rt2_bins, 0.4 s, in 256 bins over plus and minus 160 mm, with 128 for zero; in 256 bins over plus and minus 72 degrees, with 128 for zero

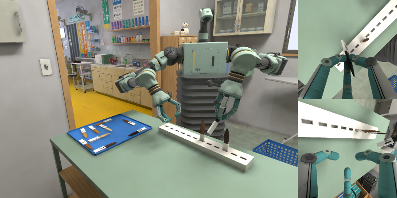R 495 -245 132, 35 48 -81, 83 24 50, 44, tips 0 -30 133, 26 15 133, -25 15 133. L 594 -52 190, 7 -30 -95, -90 -43 7, 5, tips 0 13 147, 8 -5 146, -8 -5 146. Base. Camera 1304 -315 487, -96 -4 -29, -3 100 -3

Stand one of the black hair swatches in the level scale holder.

0 77 68 99 100 138 147 176 128 128 128 128 128 128 128 128 128 158 155 121 167 126 66 255 128 128 128 128 128 128 128 128 128 128 128 128
